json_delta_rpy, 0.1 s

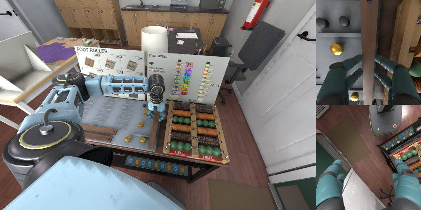R 316 -301 263, 0 0 -100, 16 99 0, 112, tips 19 -66 131, 19 66 131, -19 66 131, -19 -66 131. L 418 246 39, 0 0 -100, 41 -91 0, 22, tips 19 19 131, 19 -19 131, -19 -19 131, -19 19 131. Base. Head 33 49. Camera 118 43 549, 55 36 -75, 55 -84 0

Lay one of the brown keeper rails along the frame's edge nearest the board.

{"left": {"position": {"x": 2.2, "y": -6.0, "z": 17.2}, "grip": 0.06}}
